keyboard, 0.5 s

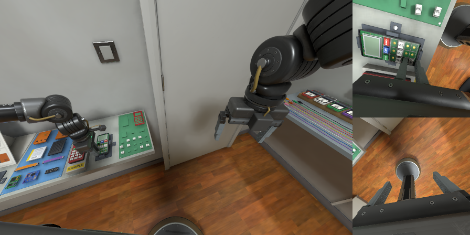R 180 274 208, 0 100 0, 100 0 -7, 110. L -417 549 322, 0 100 0, 34 0 -94, 20. Camera 595, 0 69 73, 100 0 0

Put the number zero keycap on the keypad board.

L> d26 r10 w16
